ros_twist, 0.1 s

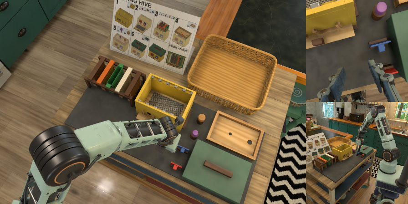R 406 -323 110, 11 -3 -99, -26 -96 0, 52. Base. Camera 123 -326 1131, 41 8 -91, 18 -98 0

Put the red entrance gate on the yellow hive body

twist: {linear: {x: -0.158, y: -0.114, z: 0.004}, angular: {x: 0.06, y: 0.14, z: 0.00}}
gripper: {position: 0.054}
cmd_vel: {linear: {x: 0.000, y: 0.000}, angular: {z: 0.00}}
